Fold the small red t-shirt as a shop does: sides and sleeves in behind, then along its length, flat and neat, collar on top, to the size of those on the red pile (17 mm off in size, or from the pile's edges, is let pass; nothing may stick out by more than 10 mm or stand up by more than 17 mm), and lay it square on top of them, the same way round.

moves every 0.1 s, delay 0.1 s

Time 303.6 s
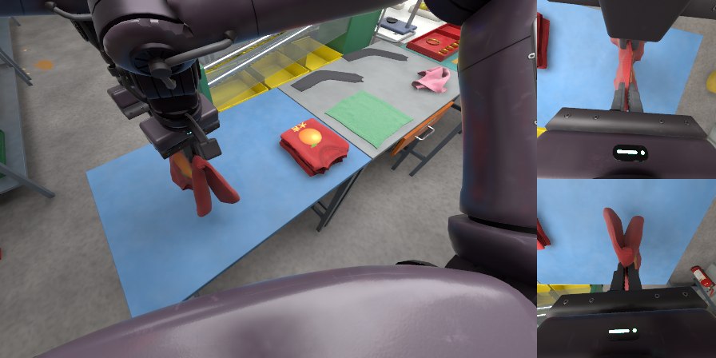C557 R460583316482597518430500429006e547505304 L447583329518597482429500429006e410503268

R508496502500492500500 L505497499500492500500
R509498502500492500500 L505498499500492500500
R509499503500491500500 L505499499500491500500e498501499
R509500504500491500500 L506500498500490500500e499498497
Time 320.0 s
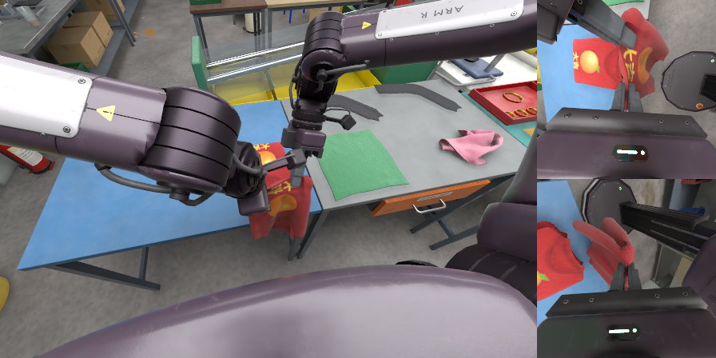C557 R514601309485582445518447417006e584516304 L496601306519591537520534408006e416510277

hold
hold
L500499499
hold
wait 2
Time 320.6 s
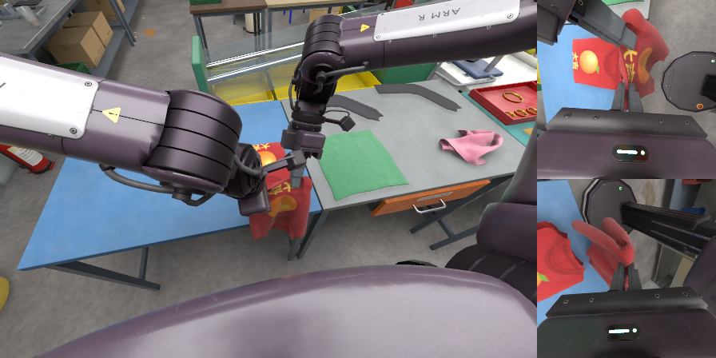C557 R514602309485582445518447417006e584516304 L496602306519591538520534408006e416510277

L498499499
R498499499
hold
L499499498
hold
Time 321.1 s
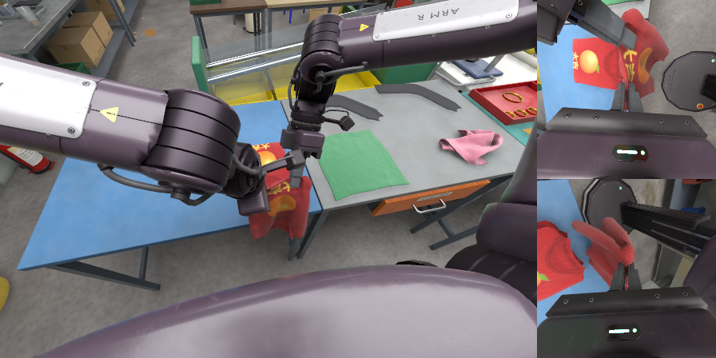C557 R513602309485582445518447417006e583516304 L496602306519591538520534408006e415510277

hold
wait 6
R499499500 L499499501
R499499503 L499499503
R499499505 L499499505
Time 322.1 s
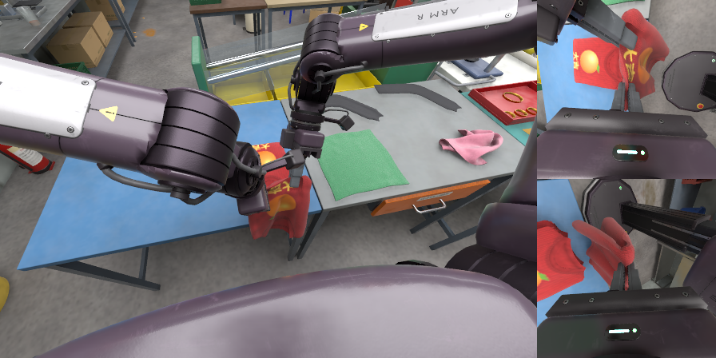C557 R513602310485582445518447417006e583516304 L496601307519591538520534408006e415510277

R498499506 L498499507
R497499507 L497499507
R497499508 L497499508
R497498510 L497499510
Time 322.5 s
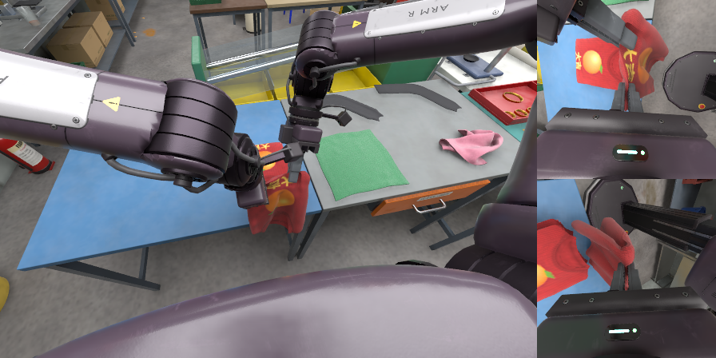C557 R512601314485582445518447417006e580515305 L495601310519591537520534408006e414511277

R497498511 L497498511
R497499511 L497498512
R497499512 L496499512
R496499513 L496499513
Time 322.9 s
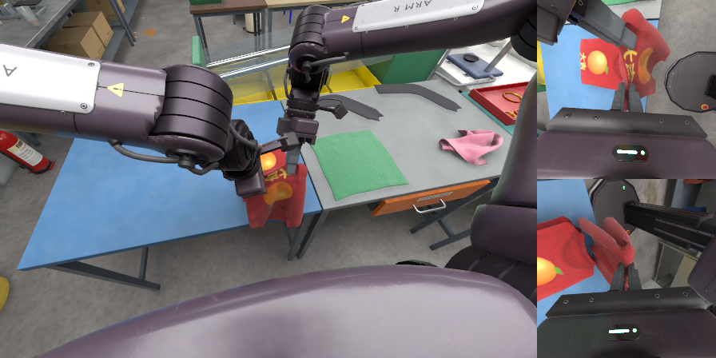C557 R511601320485582445518447417006e575515307 L494601316519591537520534408006e413512277

R496500513 L496499514e501500500
R497500514 L496499514
R497499514 L497499514
R496499514501500500500 L496499515
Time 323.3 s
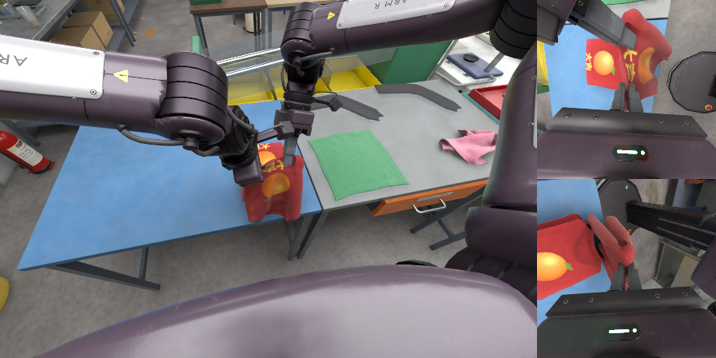C557 R510601327485582445518447417006e569514308 L493601323519591537520534408006e413513277

R496499514 L496499515
R496499514501500500500 L496499514
R496499513 L497499513
R497500513501500500500 L497500512
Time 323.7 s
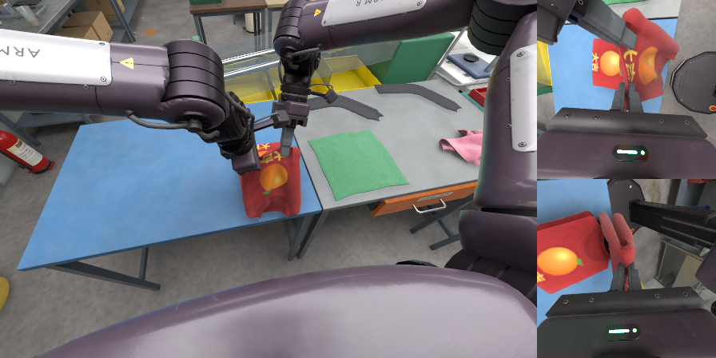C557 R508601333485583446518448416006e562514309 L491601330519591537520534408006e413514278

R497501512 L497501512
R497503510501500500500 L497502511
R498504509 L497503510
R498504509501500501500 L498504509
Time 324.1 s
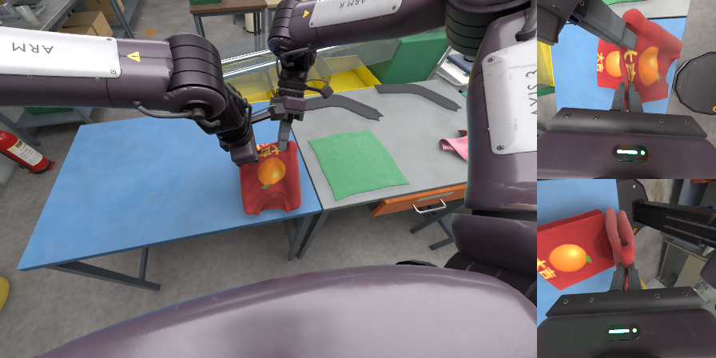C557 R507602339485583446518449416006e556515310 L490602335519591537520534408006e413516279

R498504508 L498504508
R498504506 L498504507
R498504505 L498504506e504501502
R499504504501500500500 L499503504e504500502
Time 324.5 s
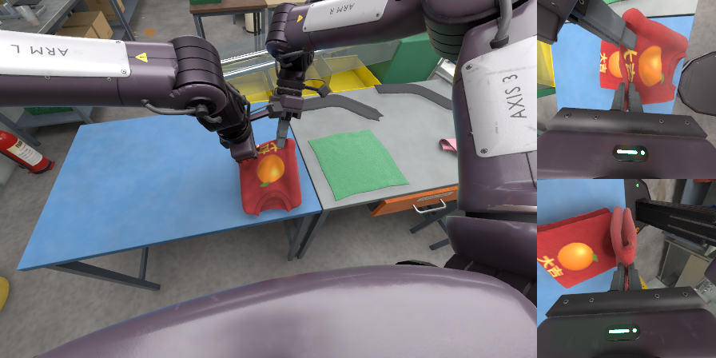C557 R506604343485583447518450416006e553517311 L489604339519591537520534408006e414517280

R499502502 L499501503
R500501500
R500500499
hold
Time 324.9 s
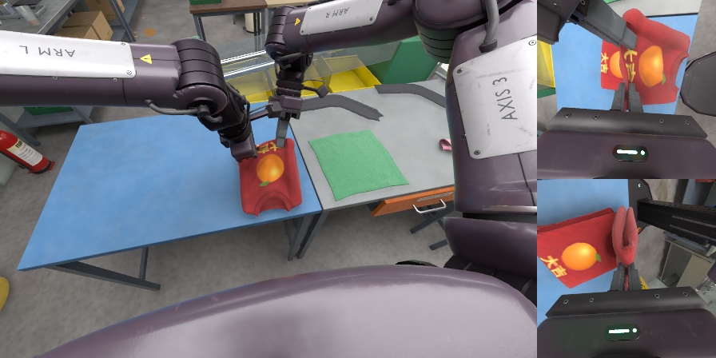C557 R506605344485584447518450415006e552518312 L489605340519591538520534408006e414517280

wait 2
R500499497 L500500498 B501500500
R500499495 L500500496 B503500500
R501500494 L501499494 B505500500
R502500493 L501499493 B506500500
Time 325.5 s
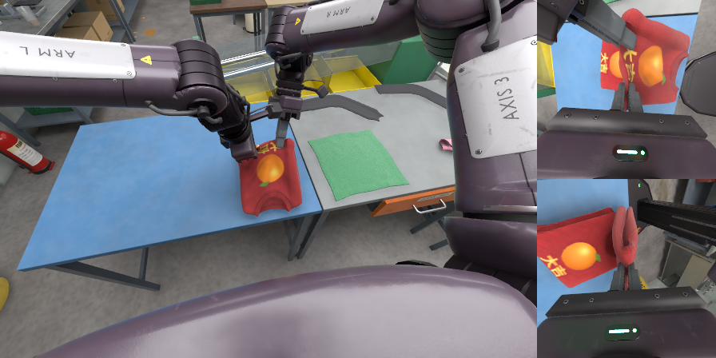C557 R506605343484584448519450415006e553518312 L489605339519591538520534408006e414517281

R502500491 L501499492 B508500500
R502499489 L502499490 B509500500
R502499488 L502499488 B511500500
R502499487 L502499487 B512500500
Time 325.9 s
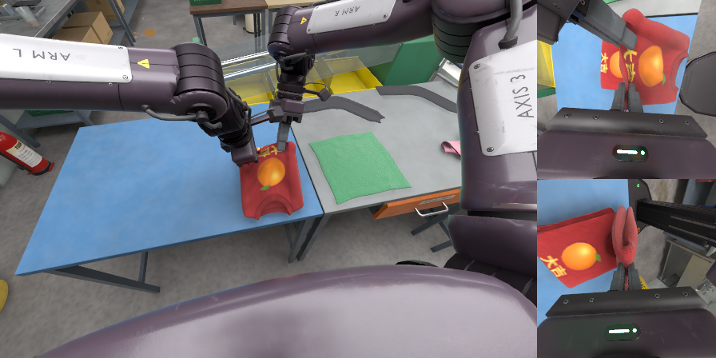C557 R507605339485584448518450415006e558517312 L490605336519591538520534408006e413517281

R503499486 L503499486 B513500500
R503500485 L503500486 B514501500
R503499484e510497497 L503500485 B515501500
R503499483 L503499484 B515500500
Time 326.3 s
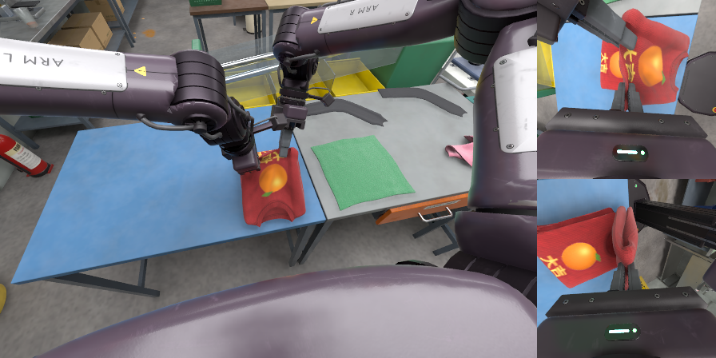C557 R508605334484584448518450415006e565516311 L491605330519591538520534408006e412516280

R503499483 L503499483 B516499500
R503499483 L503499483 B516500500
R504500484 L503499484e503496499 B516500500
R503500484 L503500484 B515500500
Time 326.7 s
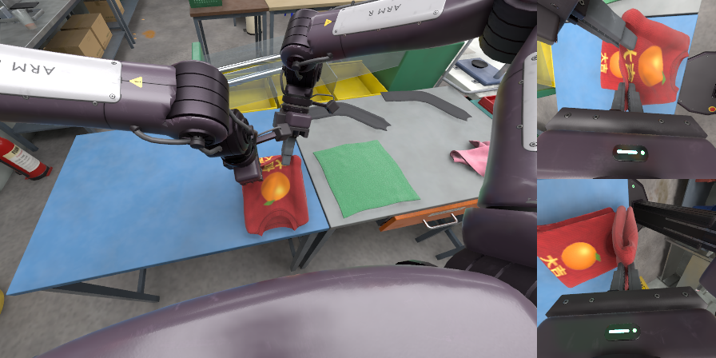C557 R510605327484584448518450415006e571516310 L492605323519591538520534408006e413515280

R502499484 L503500484 B515500500
R503499484 L503499485 B514500500
R503499486 L502499486 B513500500
R502499487 L502499487 B512500500
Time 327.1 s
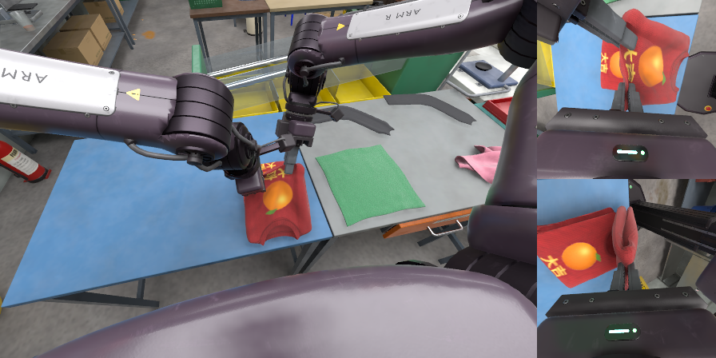C557 R511606320484584448518450415006e577517308 L494605317519591538520534408006e414514279

R502499488 L502499488 B512500500
R502499489 L501499489 B510500500
R501499491 L501499491 B508500500
R501499492 L501499492 B507500500
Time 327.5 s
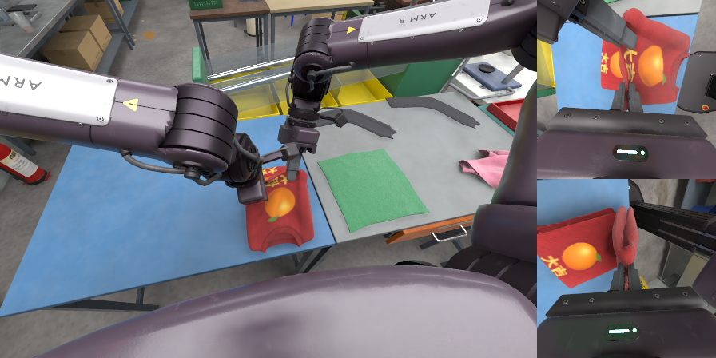C557 R512606316484584447518450415006e581518306 L495605312519591537520534408006e414514279

R500499493 L501499494 B505500500
R500499496 L500500496 B503500500
R500500497
hold
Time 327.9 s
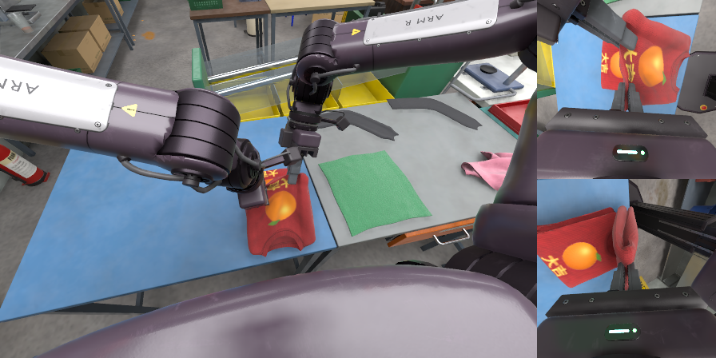C557 R513605314484584447518450415006e582518306 L495605310519591538520534408006e415513279

hold
hold
hold
hold
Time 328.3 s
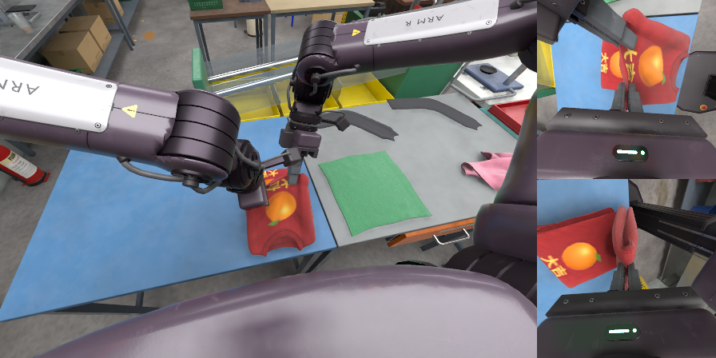C557 R513606314484584447518450415006e582518306 L495605311519591537520534408006e415513279

hold
R499500500 L499500500
R499501501 L499502501
R499503503 L499504503
R498504505 L499504505
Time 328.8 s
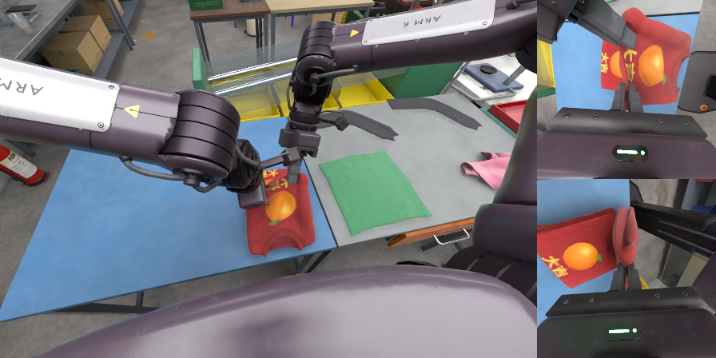C557 R513607315484584447518450415006e581519307 L495607312519591538520534408006e415514280

R498505506499500499500 L498505506
R498506506 L498506506
R498507508 L497507507
R498508509 L497508509
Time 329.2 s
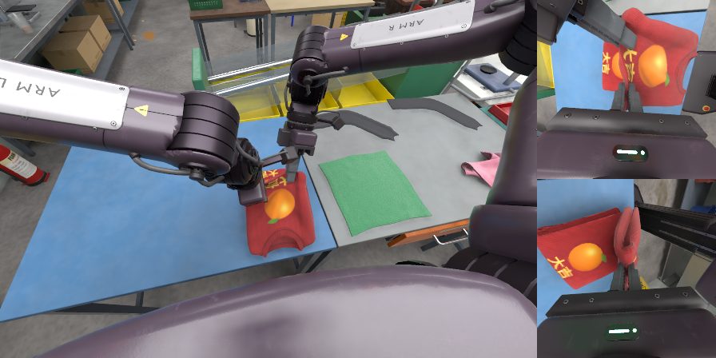C557 R512609319485583446518449416006e577520309 L495610315519591537520534408006e415517281

R497509509 L498508510
R497509510500500500500 L498509510
R497510511e487512509 L497510510
R497510511499500500500 L497510511
